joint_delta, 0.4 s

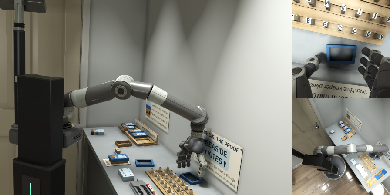R joints 90 62 18 52 -39 82 -148, 159 -723 61, 1 2 -100, 66 75 2, 108, tips 0 -67 176, 30 64 178, 0 65 179, -30 64 178. Torso joints 773. Base. Camera -1189 -888 658, 94 30 -18, 32 -94 7

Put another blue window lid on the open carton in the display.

R500498500507502492510501t500500500i500500500m500500500r500500500 B500500500
